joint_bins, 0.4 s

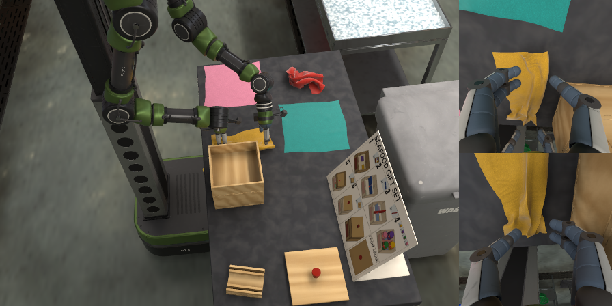R joints -3 -27 100 42 -75 81, 261 -141 73, 0 0 -100, 1 -100 0, 45, tips 0 -32 146, 12 30 147, -12 30 146. L joints -39 16 57 39 -52 111, 434 -141 73, 0 0 -100, 0 -100 0, 46, tips 0 32 146, 12 -31 146, -12 -31 147. Torso joints 842. Base. Camera 300 -1272 1566, -1 58 -81, 99 -8 -7

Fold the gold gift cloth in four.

123 124 143 127 122 139 91 128 128 128 128 128 128 128 128 128 130 121 151 122 114 138 92 128 128 128 128 128 128 128 128 128 128 128 128 128
